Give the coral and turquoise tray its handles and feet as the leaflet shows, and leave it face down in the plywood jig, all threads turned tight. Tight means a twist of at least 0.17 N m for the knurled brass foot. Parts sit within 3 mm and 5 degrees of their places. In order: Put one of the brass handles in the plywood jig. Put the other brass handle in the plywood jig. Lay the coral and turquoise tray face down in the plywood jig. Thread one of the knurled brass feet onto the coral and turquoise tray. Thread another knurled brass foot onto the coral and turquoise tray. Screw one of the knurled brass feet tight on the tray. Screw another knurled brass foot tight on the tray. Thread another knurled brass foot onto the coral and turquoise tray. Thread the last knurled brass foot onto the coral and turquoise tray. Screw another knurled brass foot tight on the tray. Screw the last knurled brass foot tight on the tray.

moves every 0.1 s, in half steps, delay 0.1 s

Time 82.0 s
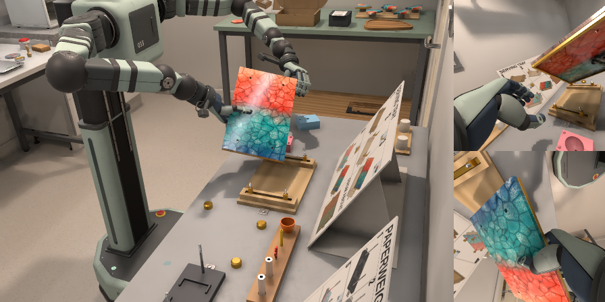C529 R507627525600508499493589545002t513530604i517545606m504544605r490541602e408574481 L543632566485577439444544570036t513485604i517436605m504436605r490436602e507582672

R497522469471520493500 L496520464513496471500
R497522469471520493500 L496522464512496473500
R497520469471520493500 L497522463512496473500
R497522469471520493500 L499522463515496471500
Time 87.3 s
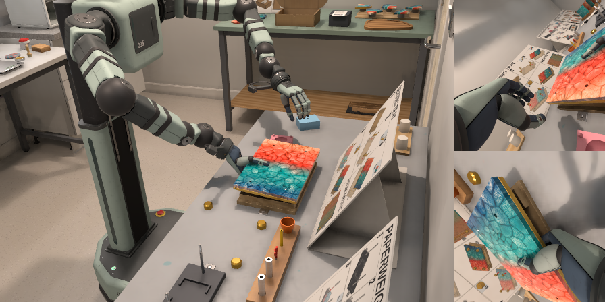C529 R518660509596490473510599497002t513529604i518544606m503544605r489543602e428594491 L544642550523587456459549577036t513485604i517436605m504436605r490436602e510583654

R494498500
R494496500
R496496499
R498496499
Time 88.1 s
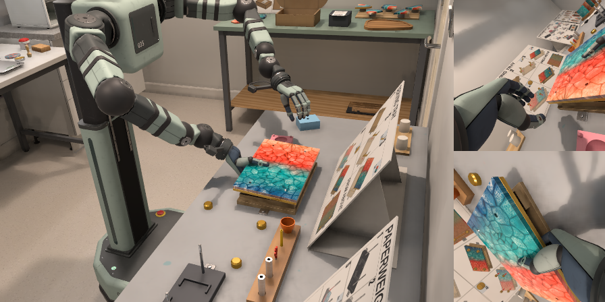C529 R518660508596490473510599497002t513529604i518544606m503544605r489543601e428594491 L544642550523587456459549577036t513485604i517436605m504436605r490436602e510583654

R496496505
R495498502499500502500
R497498503501500503500
hold
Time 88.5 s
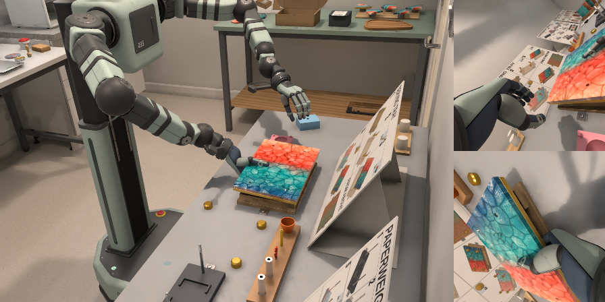C529 R518660509596491473508600497002t513529604i518544606m503544605r489543601e428593491 L544642550523587456459549577036t513485604i517436605m504436605r490436602e510583654

R497496501500500500500
hold
hold
R500498504506512513500t502525489i498481491m501497499r501496498
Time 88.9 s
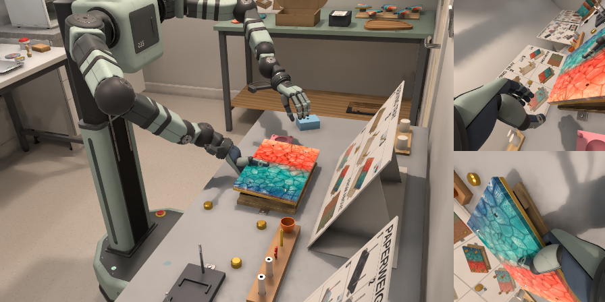C529 R518660509596492473508600497002t513529604i518544606m503544605r489543601e427593491 L544642550523587456459549577036t513485604i517436605m504436605r490436602e510583654

R502494507510524525500t501509498i499493498m500499500r500499499
R500490506509518527500t500499500i500501500m500501500r500501500
R499492504510508525500
R492494503509504522500t500500499i500502500
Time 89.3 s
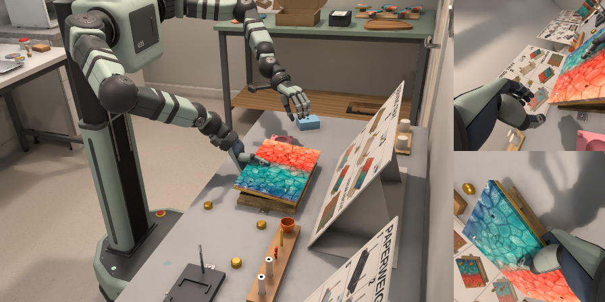C529 R518660509592512463489599505006t513527605i518544606m503545605r489545602e430592492 L544642550523587456459549577036t513485604i517436605m504436605r490436602e510583654

R488492504506502517500t500500499i500502500m500501500r500501500
R479494509506500513500t500498499i500505500m500503500r500503500
R472498513506500513500t500496499i500511499m500507500r500508500
R470500512503500514500t500494499i500513497m500510500
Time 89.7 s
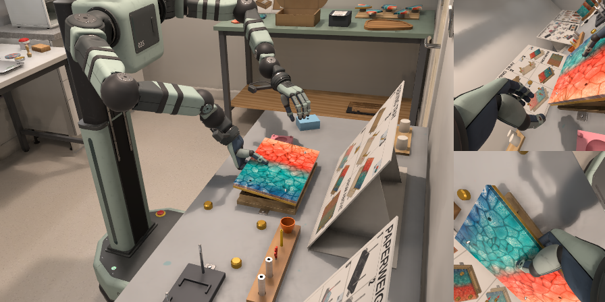C529 R514660510590524463478597509013t513523604i517548607m503548605r489548602e430591491 L544642550523587456459549577036t513485604i517436605m504436605r490436602e510583654

R470500512504500512500t500493500i500518495m500510500r500511500
R472502513505500510500t500497501i500517496
R470502512t500500501i500511498r500506500
R466500515502500505500t500502500i500498502r501503500
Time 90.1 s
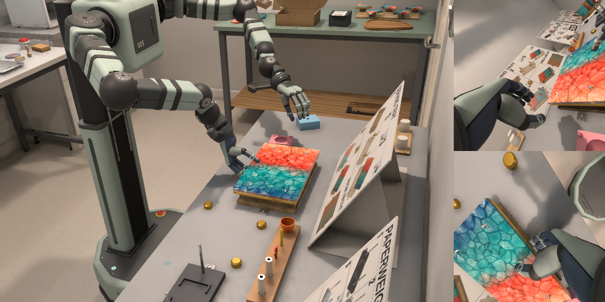C529 R508661513588531464471595512032t512518605i517567602m503558605r489559602e430591491 L544642550523587456459549577036t513485604i517436605m504436605r490436602e510583654

R459496519502500505500i500492503
R453476523502500505500
R448458523502500507500i500495501r500499500
R466464515502502505500e499492497
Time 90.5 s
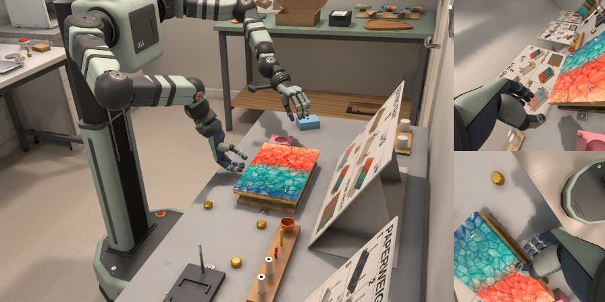C529 R498656517587536465467593513027t513520604i517560605m503558605r490560602e428588489 L544642550523587456459549577036t513485604i517436605m504436605r490436602e510583654

R487486506501502503500
hold
hold
hold
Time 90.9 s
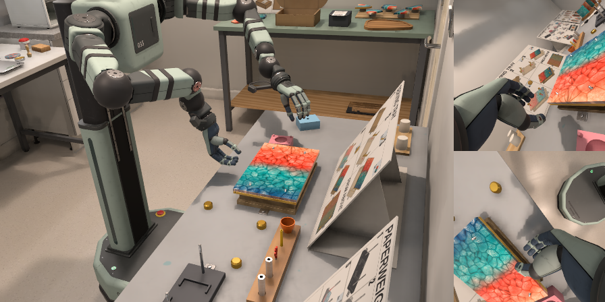C529 R497655517586537464466593514026t513520604i517559605m503558605r490559602e428589489 L544642550523587456459549577036t513485604i517436605m504436605r490436602e510584654

hold
R489452507500498500500t500496500i500504500m500504500r500504500 L496480505t500502500i500498500m499498500r500498500
R481414506497492503500t500493500i500507500m500508500r500508500e508440490 L496464505
R490432492489474511500i500507500e500428489 L495456507
R505468476484454520500e483442487 L495458507m500499500r500499500
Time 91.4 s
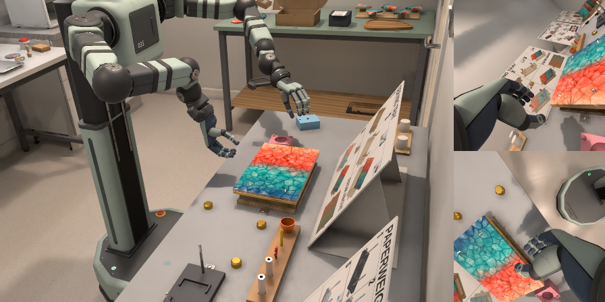C529 R495644518587538469463593510035t512516604i517563605m503563605r490564602e428578488 L544637551523587456459549577039t513487604i517435605m503435605r490434602e510580656

R515486467481446521500 L491468501502500505500
R517494466480444520500 L484478496507498511500
R516496468480442518500 L479484494508496514500
R516494468479442516500 L474486495509496516500
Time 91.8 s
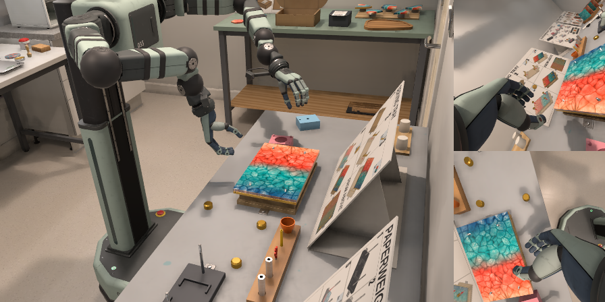C529 R498642512587549498452585479041t512513604i517566605m503566605r490567602e423573485 L542631551519589459456545578040t513487604i517435605m503434605r490434602e510575656

R518494470478442513500 L471490493511496517500
R518494470476440512500 L471494493511494517500
R518496468477440510500 L469500491511492517500
R520496469478442509500 L466506489513492518500
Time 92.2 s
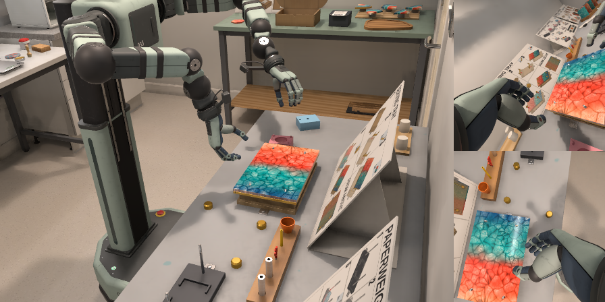C529 R502641506576560525460574445041t512513604i517566605m503566605r490567602e422570485 L535630549509594466448533578040t513487604i517435605m503434605r490434602e511571651

R520496471476442508500e506498502 L466508489515492516500e497494463
R518496475474442505500 L466508489513490516500e498496459
R517496477473442505500 L464510488514486514500e496498454
R520494475473442505500 L462506488513484511500e495496451
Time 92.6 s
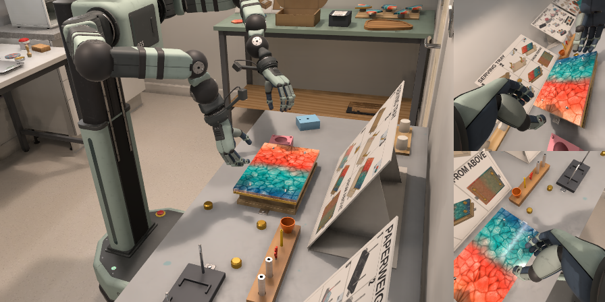C529 R506641500558570543487560421041t512513604i517566605m503566605r490567602e423569485 L528632546499597476439518577040t513487604i517435605m503434605r490434602e510569643

R519494477471442504500 L462508488513484511500
R517496479471444504500 L462510488514484509500
R517496479471444504500 L461510490514484508500
R519494479469444503500 L461508490513482505500
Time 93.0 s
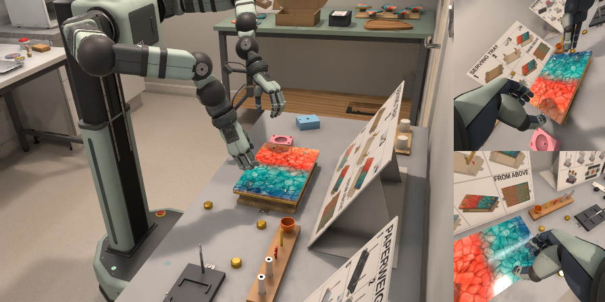C529 R510641494535581546522541411041t512513604i517566605m503566605r490567602e426566486 L520634543494599485428506570040t513487604i517435605m503434605r490434602e508568632

R517494483467444502500 L462508488512482502500
R517494483467446502500 L462510488510480502500
R515496484467446502500 L461510490511480500500
R515496484466446504500 L459510491511480498500
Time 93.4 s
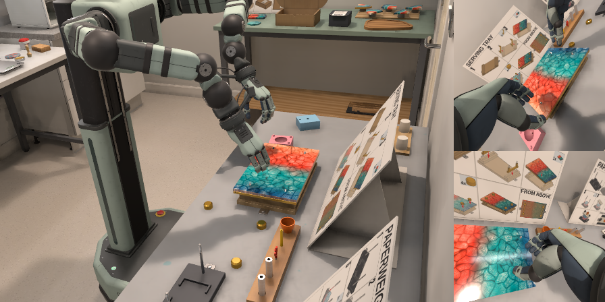C529 R513641489516592535557521420041t512513604i517566605m503566605r490567602e428563488 L512637540493599493419499559040t513487604i517435605m503434605r490434602e503567620

R515496484464448504500e518498509 L459508489508480495500
R514496486464448504500e518498509 L459508489507480494500
R513496488464448506500e515496510 L460510491507480494500e456490436
R513494488466452504500 L465510491507480494500e450484440
